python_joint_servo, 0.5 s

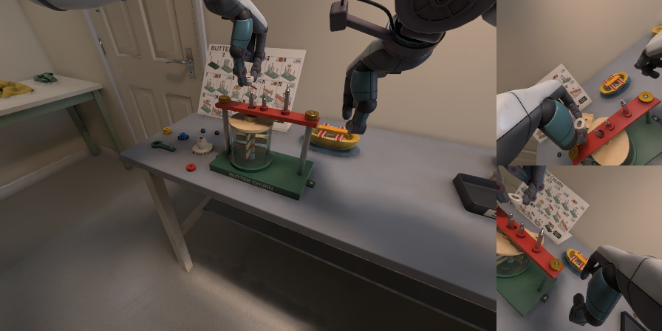R joints 146 34 -88 115 75 -83 70, 698 24 187, 1 -1 -100, 98 21 0, 21, tips 24 29 133, 25 87 135, 9 54 93. L joints -7 119 67 113 89 -71 46, 716 270 253, 2 1 -100, -99 11 -2, 11, tips 21 -35 153, 24 -78 154, 9 -55 79. Torso joints 261. Base. Camera 260 38 373, 71 36 -61, 45 -89 0
right.servo_j([2.554, 0.591, -1.528, 2.005, 1.308, -1.444, 1.229])
right.gripper.move(0.021)
right.move_thumb(0.024, 0.029, 0.133)
right.move_index(0.025, 0.087, 0.135)
right.move_middle(0.009, 0.054, 0.093)
left.servo_j([-0.126, 2.076, 1.170, 1.981, 1.557, -1.241, 0.797])
left.gripper.move(0.011)
left.move_thumb(0.021, -0.035, 0.153)
left.move_index(0.024, -0.078, 0.154)
left.move_middle(0.009, -0.055, 0.079)
torso.move(0.261)
base.move(0.000, 0.000, 0.000)

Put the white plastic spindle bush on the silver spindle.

right.servo_j([2.543, 0.610, -1.519, 2.010, 1.313, -1.418, 1.191])
left.servo_j([-0.108, 2.077, 1.184, 2.014, 1.609, -1.242, 0.772])
left.gripper.move(0.000)
left.move_thumb(0.022, -0.041, 0.152)
left.move_index(0.024, -0.073, 0.153)
left.move_middle(0.009, -0.056, 0.078)
